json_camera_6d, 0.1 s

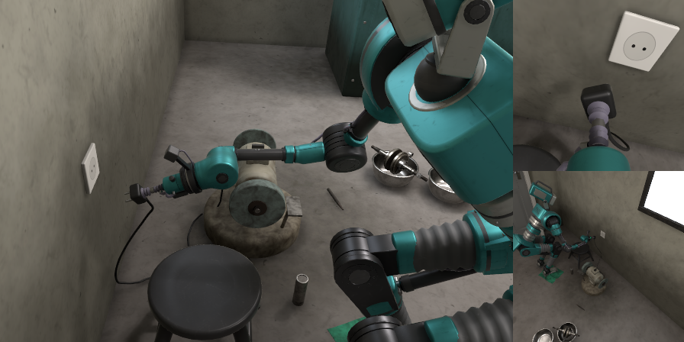R -249 49 998, -95 28 9, -21 -87 45, 0. Camera 1062, 7 -81 -58
{"arm": {"position": [-0.249, 0.049, 0.998], "rotation": [-0.210, -0.413, -0.886, -0.212, -0.866, 0.453], "gripper": 0.000}}

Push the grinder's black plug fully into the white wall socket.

{"arm": {"position": [-0.261, 0.034, 1.003], "rotation": [-0.143, -0.542, -0.828, -0.145, -0.816, 0.559], "gripper": 0.000}}
